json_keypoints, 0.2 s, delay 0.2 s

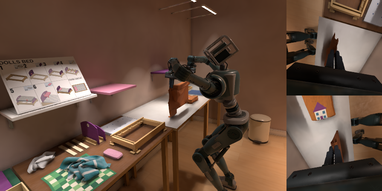R 369 -130 1088, 14 1 -99, -99 0 -14, 4. L 366 253 1089, 13 0 -99, 99 0 13, 5. Base. Camera -254 1430 1362, 60 -76 -25, -80 -60 -7
{"right": {"points": [351.8, -131.0, 1207.2, 380.5, -130.3, 1090.1, 356.6, -130.3, 1086.7]}, "left": {"points": [349.5, 252.7, 1208.3, 378.0, 252.7, 1091.1, 353.5, 252.7, 1087.8]}, "base": [0.0, 0.0, 0.000]}

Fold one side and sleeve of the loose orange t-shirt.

{"right": {"points": [288.9, -126.0, 1251.4, 320.6, -125.3, 1135.3, 300.9, -125.3, 1131.6]}, "left": {"points": [287.1, 256.8, 1252.0, 318.8, 257.2, 1135.9, 299.2, 257.2, 1132.2]}}
